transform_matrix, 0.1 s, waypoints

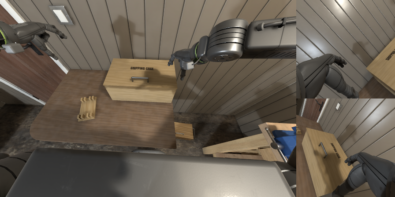R 454 -98 321, 9 3 -100, 88 47 9, 78, tips 12 -6 104, 20 85 106, 5 84 105, -9 34 56, -18 33 50. L 470 360 402, 42 -8 -90, -89 16 -43, 75, tips 12 5 105, 20 -84 105, 5 -83 106, -8 -33 55, -18 -33 50. Base. Head 3 57. Camera 122 4 610, 54 3 -84, 5 -100 0
right matrix: -0.468 0.879 0.086 0.454 0.883 0.467 0.034 -0.098 -0.010 0.091 -0.996 0.321; gripper: 0.078; thumb: 0.012 -0.006 0.104; index: 0.020 0.085 0.106; middle: 0.005 0.084 0.105; ring: -0.009 0.034 0.056; little: -0.018 0.033 0.050
left matrix: -0.180 -0.889 0.420 0.470 -0.984 0.162 -0.079 0.360 0.003 -0.428 -0.904 0.402; gripper: 0.075; thumb: 0.012 0.005 0.105; index: 0.020 -0.084 0.105; middle: 0.005 -0.083 0.106; ring: -0.008 -0.033 0.055; little: -0.018 -0.033 0.050
base: 0.000 0.000 0.000
head: 0.051 1.002

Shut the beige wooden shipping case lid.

right matrix: -0.502 0.861 0.076 0.447 0.865 0.501 0.034 -0.119 -0.008 0.083 -0.997 0.329; gripper: 0.081; thumb: 0.012 -0.008 0.104; index: 0.020 0.086 0.105; middle: 0.005 0.087 0.105; ring: -0.009 0.033 0.056; little: -0.017 0.033 0.049
left matrix: -0.179 -0.889 0.420 0.470 -0.984 0.161 -0.079 0.360 0.002 -0.428 -0.904 0.402; gripper: 0.077; thumb: 0.012 0.006 0.105; index: 0.020 -0.085 0.105; middle: 0.005 -0.084 0.106; ring: -0.008 -0.034 0.055; little: -0.018 -0.033 0.049
head: 0.051 0.997
